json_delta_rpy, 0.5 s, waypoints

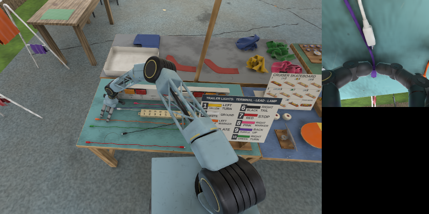R 703 590 860, 4 31 -95, -95 31 6, 5, tips 0 -18 158, 30 116 164, 0 10 160, -30 95 176. Base. Head -2 57. Camera 11 201 1908, 55 -2 -84, -3 -100 0

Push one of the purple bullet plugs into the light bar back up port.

{"arm": {"position": {"x": -20.2, "y": 101.2, "z": 108.1}, "rotation": {"roll": 0.0, "pitch": -0.6, "yaw": -3.9}, "grip": 0.00, "thumb": {"thumb_x": 0.0, "thumb_y": 6.1, "thumb_z": -2.9}, "index": {"index_x": 0.0, "index_y": -14.9, "index_z": 9.7}, "middle": {"middle_x": 0.0, "middle_y": -7.9, "middle_z": -4.2}, "ring": {"ring_x": 0.0, "ring_y": -1.0, "ring_z": 1.0}}, "head": {"pan": -0.1, "tilt": 0.0}}
